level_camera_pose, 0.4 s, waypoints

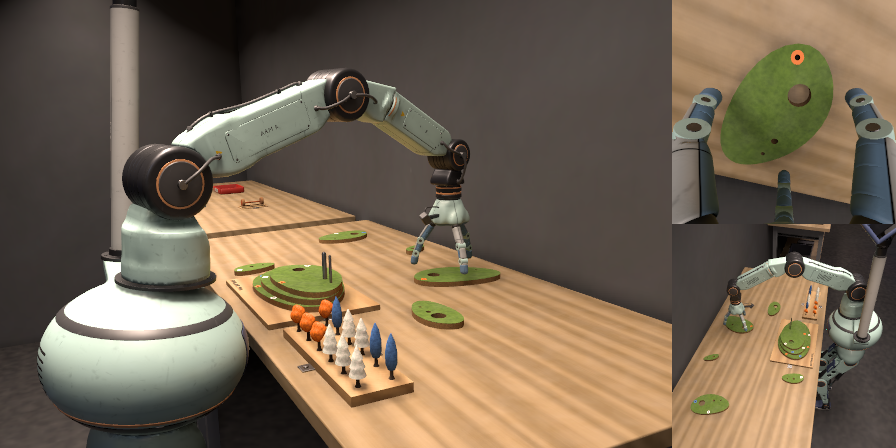R 255 365 1390, 0 100 0, -24 0 97, 142, tips 0 -82 147, 71 41 147, -71 41 146. Base. Camera 397, -1 19 98, 100 4 0
R564591597500600500476500597142t500500500i500500500m500500500 B500500500

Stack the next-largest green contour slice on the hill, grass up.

R564599597500600500477500597137t500506500i496498499m505497500
